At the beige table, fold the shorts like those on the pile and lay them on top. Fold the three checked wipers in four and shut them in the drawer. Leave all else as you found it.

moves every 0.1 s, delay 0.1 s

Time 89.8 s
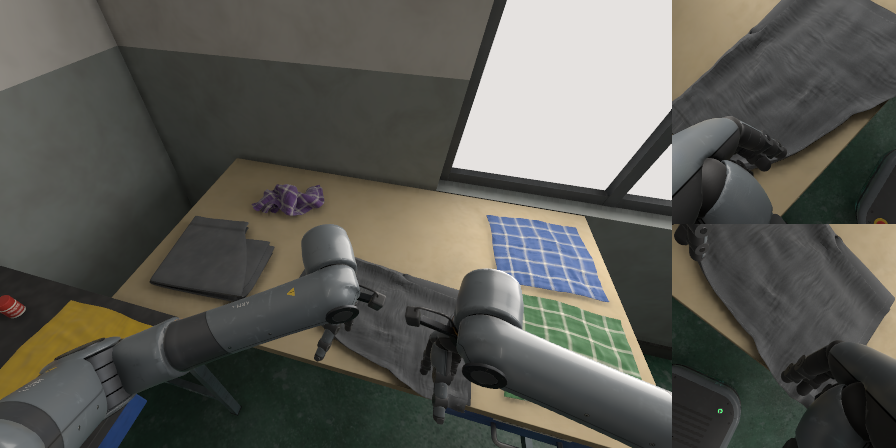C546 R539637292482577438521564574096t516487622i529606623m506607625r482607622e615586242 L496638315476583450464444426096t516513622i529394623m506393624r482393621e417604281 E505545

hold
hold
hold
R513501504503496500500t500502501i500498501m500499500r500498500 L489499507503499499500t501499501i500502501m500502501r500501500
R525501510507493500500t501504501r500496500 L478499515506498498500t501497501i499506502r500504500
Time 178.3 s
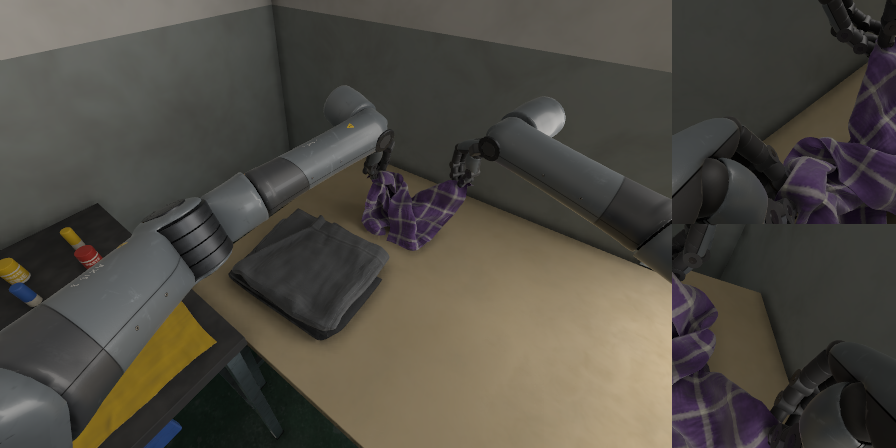C545 R572605398500600500481500598000t518542621i524557624m506558624r487552621e603562287 L522605404500600500442500419000t516456621i524442624m506444624r487448621e450568316 E505545

hold
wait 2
R500499500 L500499500
R500496500e500496501 L500495500e498495501
R500490500e500490501 L500490500e498489501
R499484499e500485500 L499484500e499485500
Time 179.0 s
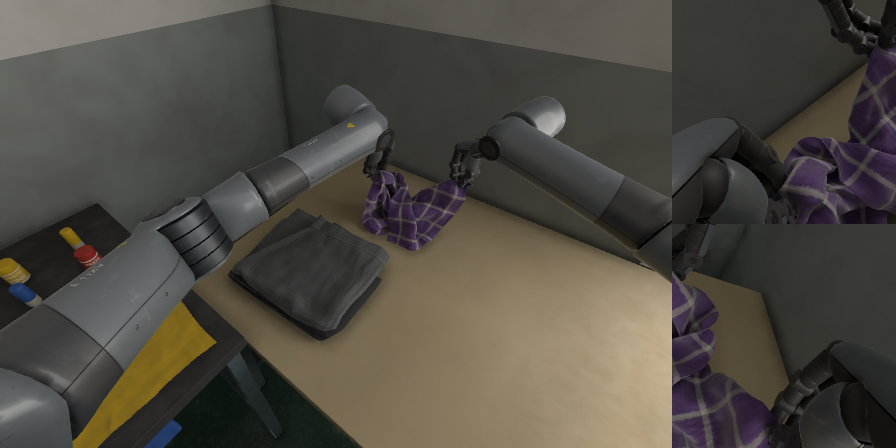C545 R572605397500600500481500598000t518542621i524557624m506558625r487552621e603562287 L522605404500600500442500419000t516456621i524442624m506444624r487448621e450567316 E505545

R499479499e500481500 L499479499e499482500
R500475499e500479501 L500476499e499480500
R501478500e499481501 L500479500e500481500
R500481500e499482501 L500481500e500481500
R500482500e499481500 L500482500e499481500
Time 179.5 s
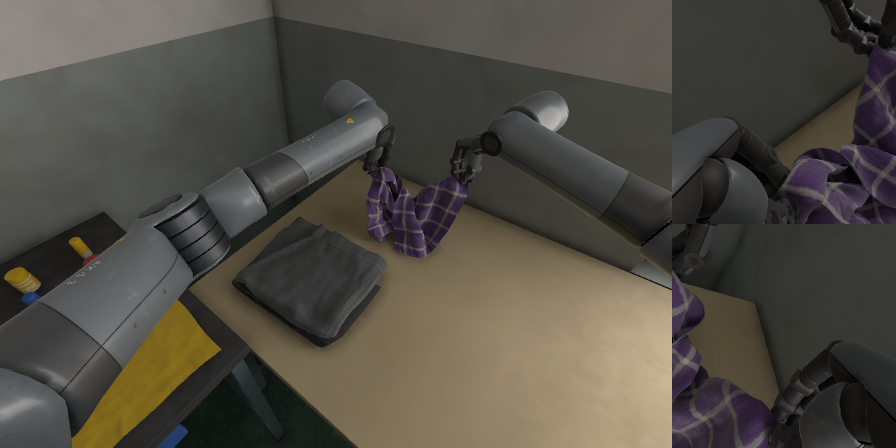C545 R572603398500600500481500598000t518542621i524557624m506558625r487552621e603561287 L522603404500600500442500419000t516456621i524442624m506444624r487448621e450567316 E505545

R500481500e499481500 L500481500e500481500
R500481500e499480500 L500480500e500481500
R500481499e500481500 L500481500e500481500
R500481500e500481500 L500481500e499482500
R500483500e499483500 L500483500e499484500
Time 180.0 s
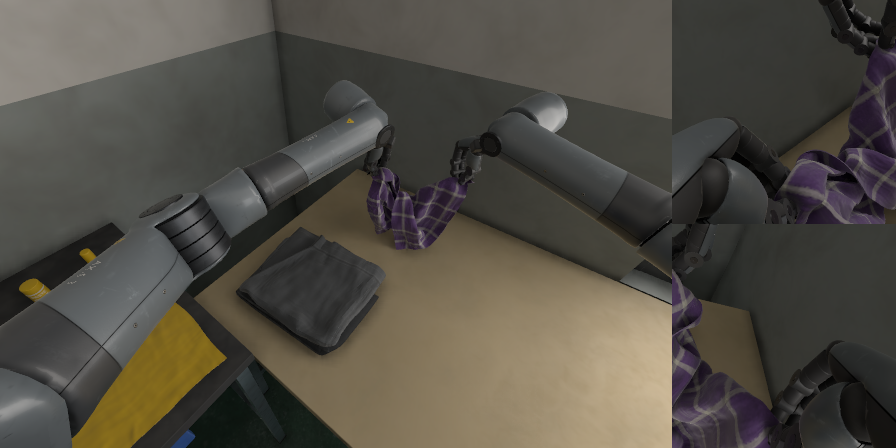C545 R572603397500600500481500598000t518542621i524557624m506558625r487552621e603561287 L522603404500600500442500419000t516456621i524442624m506444624r487448621e450566316 E505545

R500485500e499484500 L500484500e500485499
R500482499e499483500 L500482500e500483499
R500480500e499481500 L500481499e499481500
R500481500e499481501 L500481499e499481500
R500482499e499481500 L500481500e499482500
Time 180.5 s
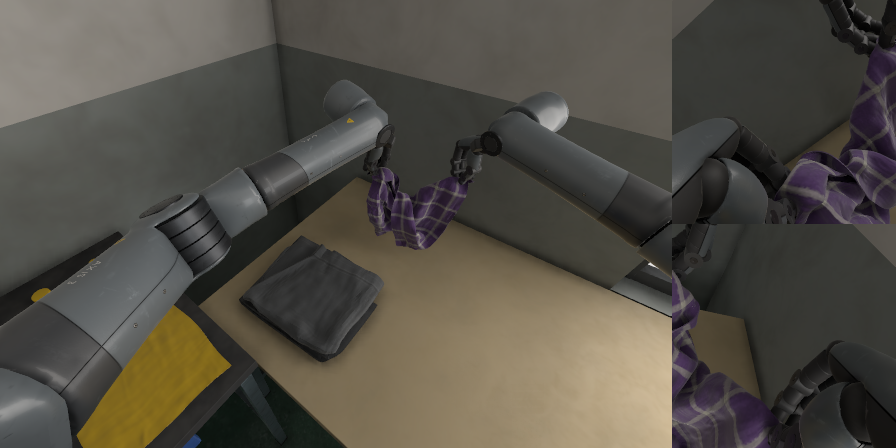C545 R572603397500600500481500598000t518542621i524557624m506558625r487552621e603561287 L522603404500600500442500419000t516456621i524442624m506444624r487448621e450566316 E505545

R499482500e500482500 L500482500e500483500
R500483500e499483500 L500483500e500484500
R500483500e499483500 L500483500e500483499
R500482499e499481500 L500482500e499482499
R500481499e499481500 L500481499e499481500
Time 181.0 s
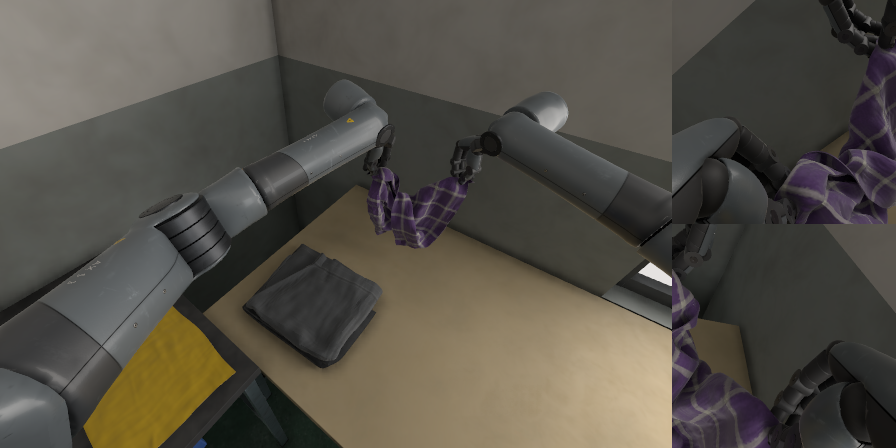C545 R572603397500600500481500598000t518542621i524557624m506558625r487552621e603561287 L522603404500600500442500419000t516456621i524442624m506444624r487448621e450566316 E505545

R500480500e499481500 L500481499e499481500
R500482500e499481501 L499483500e499482500
R500487500e499483500 L499487500e500484499
R500493500e499490500 L500493500e500490499
hold
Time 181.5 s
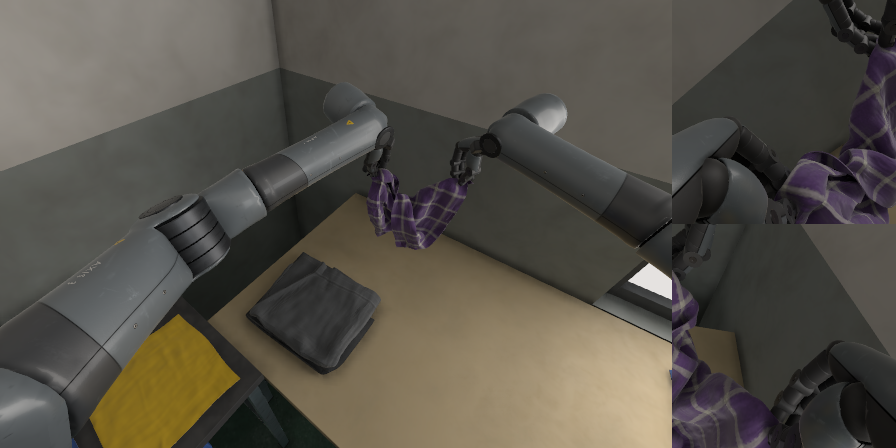C545 R572604398500600500481500598000t518542621i524557624m506558625r487552621e603562287 L522604404500600500442500419000t516456621i524442624m506444624r487448621e450567316 E505545

hold
hold
hold
hold
hold
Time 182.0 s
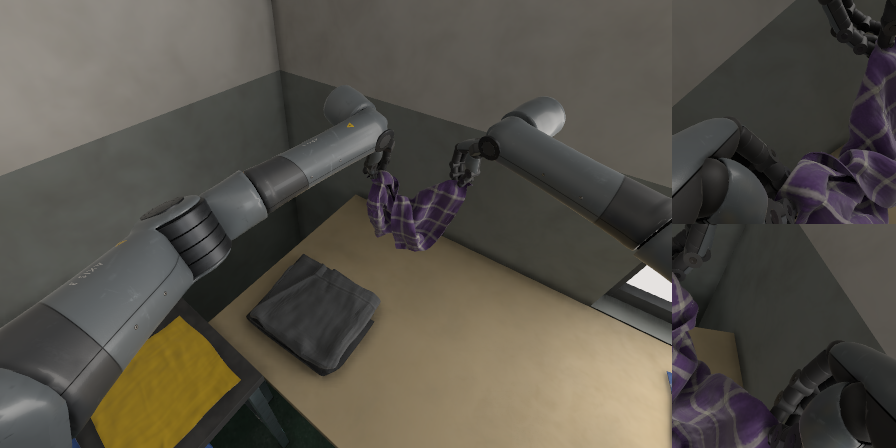C545 R572605398500600500481500598000t518542621i524557624m506558625r487552621e603562287 L522605404500600500442500419000t516456621i524442624m506444624r487448621e450567316 E505545

R503499488500503500500 L500499491501498500500
R505500476500505500500 L500499482501497500500
R507500470500506500500 L500500476500496500500
R506499470500507500500 L501498476500496500500
R506499472499507500500 L502499477500496500500
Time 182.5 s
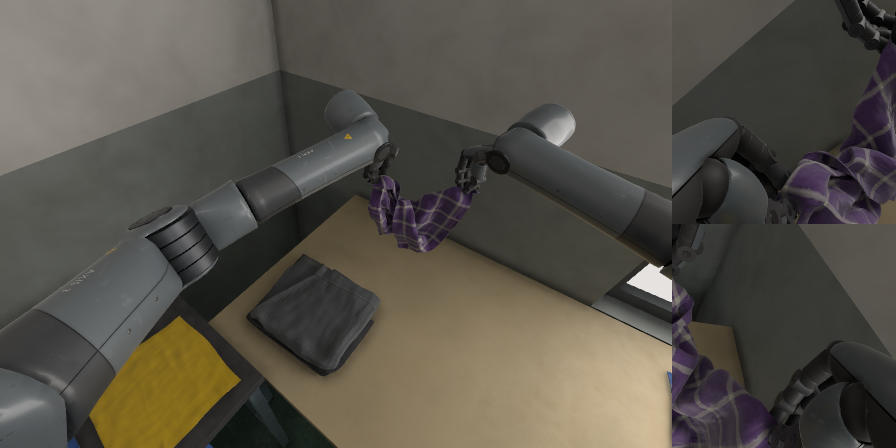C545 R574605390500600501487499599000t518542621i524557624m506558625r487552621e609562280 L522605398500600500445500417000t516456621i524442624m506444624r487448621e444571315 E505545

R506500473499507500500 L501500478500496500500
R507500473499506500500 L501501478499496500500
R507500472500506500500 L501500478499496500500
R507499472500507500500 L501498478500496500500
R506500471499507500500 L501499477500496500500
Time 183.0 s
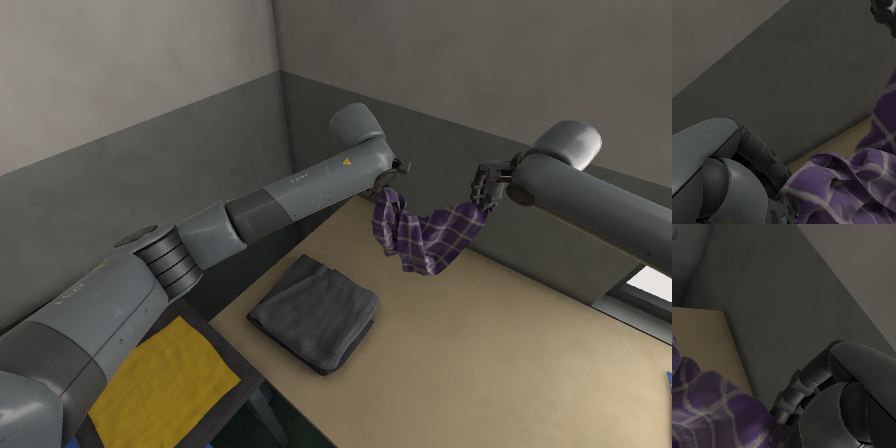C545 R578605375500600501499499600000t517542621i524557624m506558625r487552621e617561268 L523605386500600500452500413000t516456621i524442624m506444624r487448621e439577312 E505545

R506499472499506500500e511487477 L501499478500496500500
R506500473499506500500e510486477 L500500478500496500500
R506500473500507500500i499484494e509487476 L501500478500496500500
R506500474500506500500e507488479 L501500479499497500500
R504499484499504500500e504489488 L501499487
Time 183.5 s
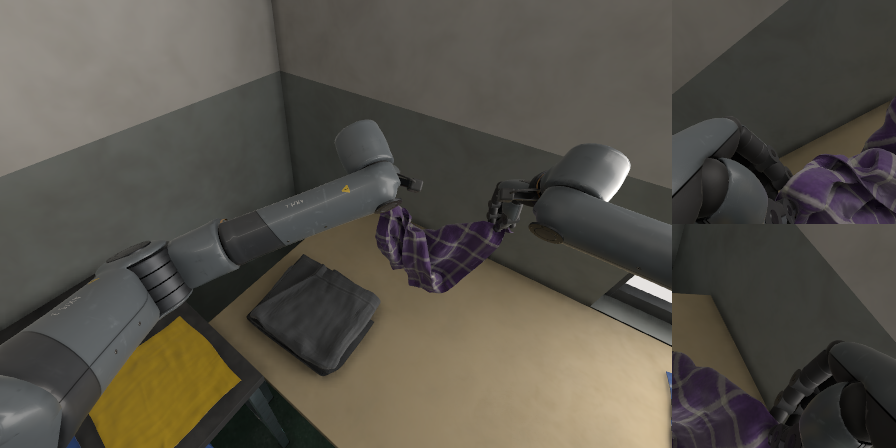C545 R581605358500600500513500599000t517542621i524557624m506558625r487552621e624554253 L523605373500600501459501409000t516456621i524442624m506444624r487448621e435582309 E505545

Rm500490496r500499500e501496497 L500500496500499500500
Rt503522490
hold
Ri499484493
hold
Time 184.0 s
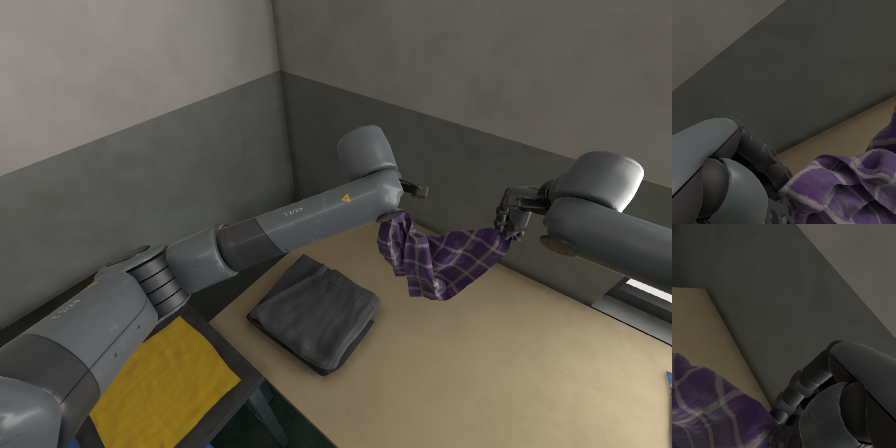C545 R582605356500600499515501599000t517541622i524556625m506558625r487551621e624552252 L523605371500600501460501408000t516456621i524442624m506444624r487448621e434583309 E505545

hold
L500499499
R499500500
hold
hold
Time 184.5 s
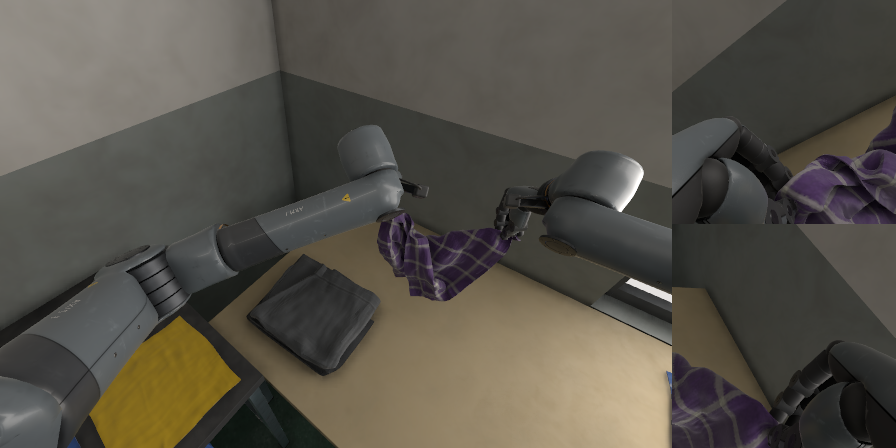C545 R582605356500600499515501599000t517541622i524556625m506558625r487551621e624552252 L523605371500600501460501408000t516456621i524442624m506444624r487448621e434583309 E505545

hold
hold
hold
R500500500
hold
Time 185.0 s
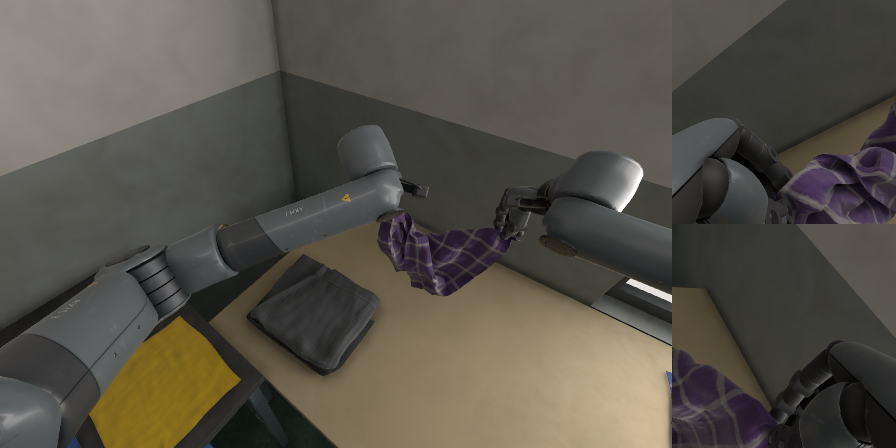C545 R582605356500600499515501599000t517541622i524556625m506558625r487551621e624552252 L523605371500600501460501408000t516456621i524442624m506444624r487448621e434583309 E505545

hold
hold
hold
hold
hold
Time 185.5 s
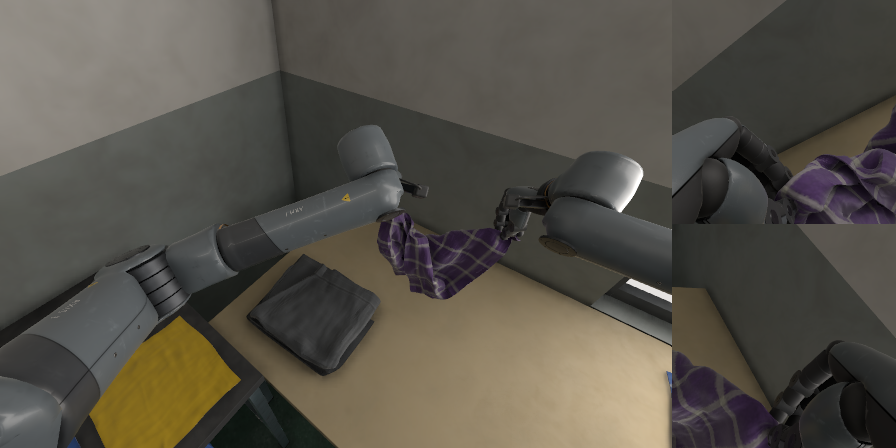C545 R582605356500600499515501599000t517541622i524556625m506558625r487551621e624552252 L523605371500600501460501408000t516456621i524442624m506444624r487448621e434583309 E505545

hold
hold
hold
hold
hold
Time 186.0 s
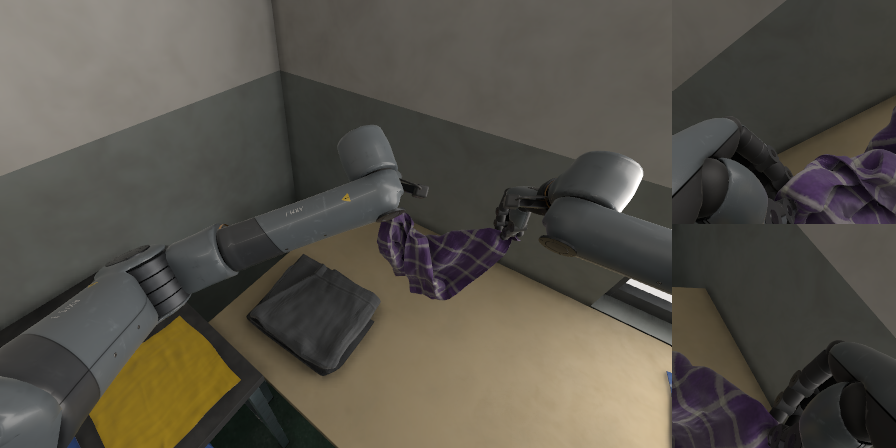C545 R582605356500600499515501599000t517541622i524556625m506558625r487551621e624552252 L523605371500600501460501408000t516456621i524442624m506444624r487448621e434583309 E505545

R505501499 L499500499
R509501497 L498501499
R511501496501501500500 L497502500
R511501496 L497502500
R510502497500501501500 L497501499
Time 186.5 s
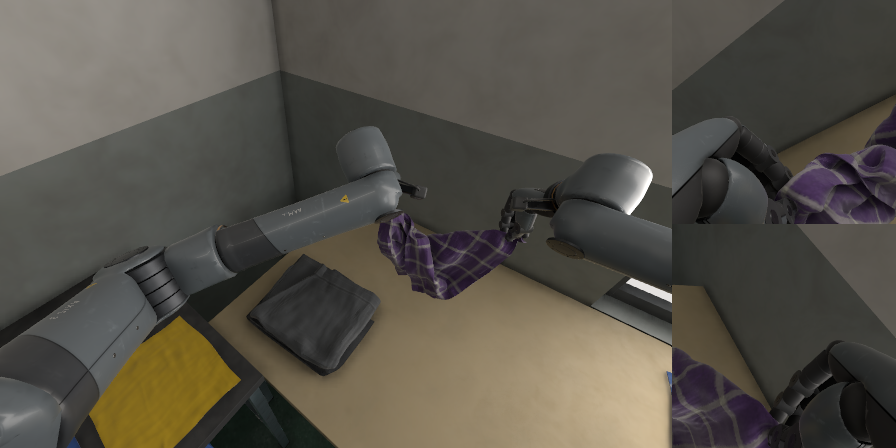C545 R585605355500600500516500599000t517542622i524556625m506558625r487551621e625550249 L522605371500600501460501408000t516456621i524442624m506444624r487448621e433583309 E505545

R510502497 L497501499
R510502497500501500500 L497502500
R511501497 L497502500
R511502497 L497502499
R510502497500501500500 L497502499
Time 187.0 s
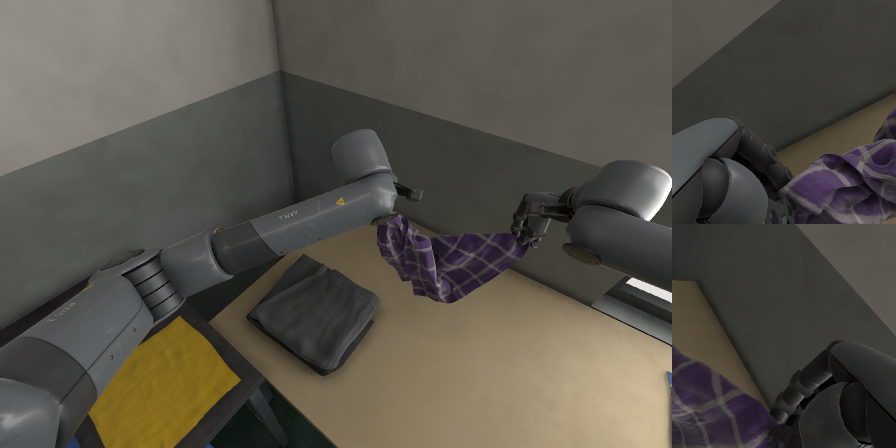C545 R590606353500600500517500599000t517542622i524556625m506558625r487551621e625548246 L521606370500600501460501408000t516456621i524442624m506444624r487448621e432584308 E505545

R510502497 L497502500
R509501497500501500500 L497501500
R506501498
hold
hold
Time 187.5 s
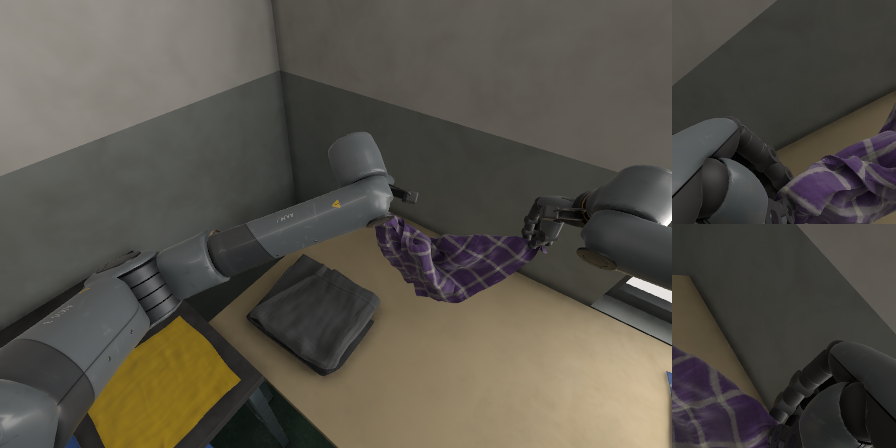C545 R595607352500600500519500598000t517541622i524556625m506558625r487551621e625546244 L520607370500600501460501408000t516456621i524442624m506444624r487448621e431584308 E505545

hold
hold
hold
L499501500
hold
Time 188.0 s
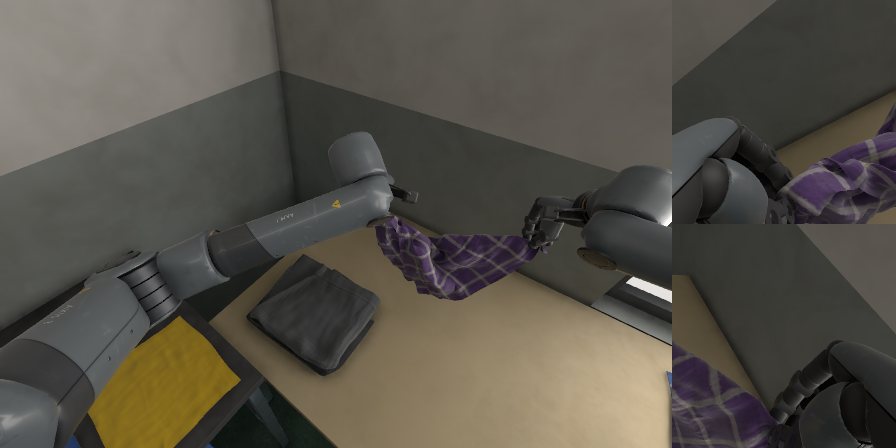C545 R595607352500600500519500598000t517541622i524556625m506558625r487551621e625546244 L520607370500600501460501408000t516456621i524442624m506444624r487448621e431584308 E505545

hold
hold
hold
B496500497
B485500487
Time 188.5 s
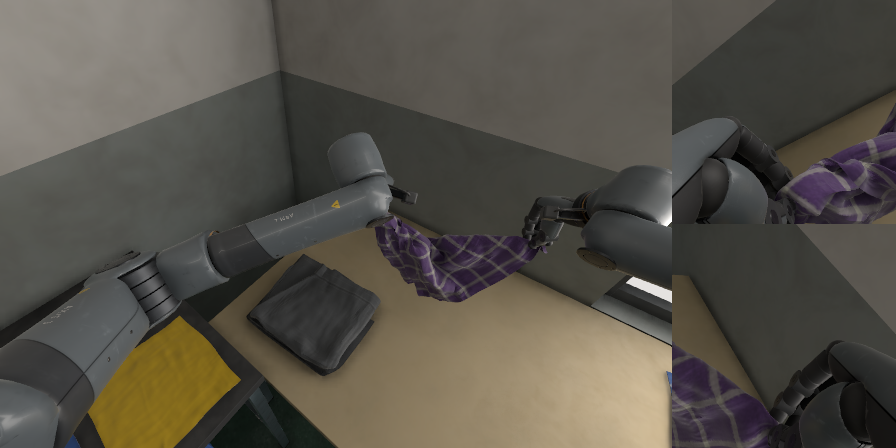C545 R595607352500600500519500598000t517541622i524556625m506558625r487551621e625546244 L520607370500600501460501408000t516456621i524442624m506444624r487448621e431584308 E505545

B470501474
R502497493 L502496494 B456501466
R503496490 B447501462
L500495491 B444501458
L498497495 B446501456
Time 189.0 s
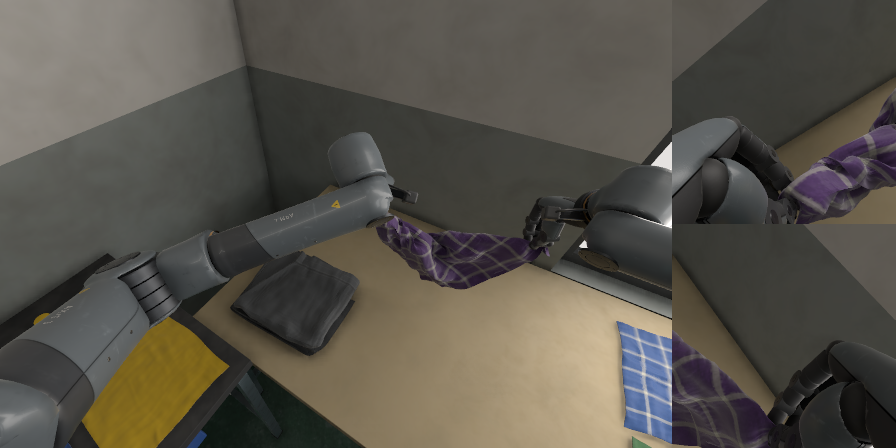C545 R595608351499600499519501598000t517541622i524556625m506558625r487551621e625545241 L519608369500600500460500408000t516456621i524442624m506444624r487448621e430584306 E505545

B453501461
L499506505499500500500 B464500467
B480500483
R502497490 L501496490 B494499493
R498497494 B500499485
